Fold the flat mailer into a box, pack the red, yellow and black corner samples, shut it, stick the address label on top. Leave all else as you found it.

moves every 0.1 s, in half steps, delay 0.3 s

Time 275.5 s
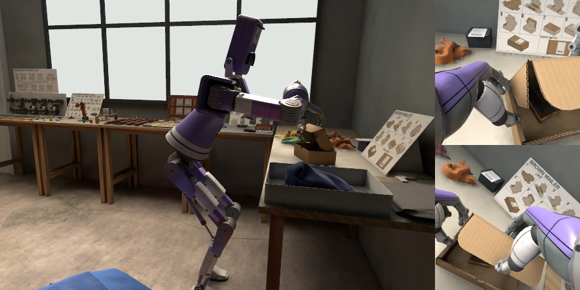C512 R621554616506600500600494507056t515510625i521581625m504581625r488581622e575530544 L626575644503582443401493485050t517486625i523421625m506420625r490459566e557543730

R500512500t500507500i500496500m500497500 Lt493500500
R506506500500500498500t500507500
R506504500i500496500 Lt492500500
Rt500505499i500497500r500499500 Lt492500499i499499501
Rt500503499i500498500
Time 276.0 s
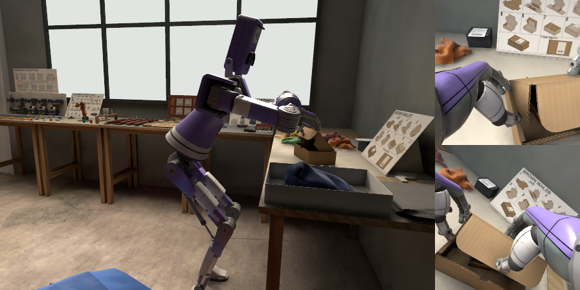C512 R620558616521598501597479507048t515516625i521578625m504579625r488577622e572535541 L626575644503582443401493485050t517486625i523421625m506420625r490459566e557543729

R506506500500500500500t500502500i500499500 Lt492500499
R504518500501500490500t500501500 Li500499501
R502532498501502482500t500501500 Lt496500500
R502540498501502480500i501500500m500501500e487522489 Lt497500500
R504538500501500484500e487522491 Li500498500
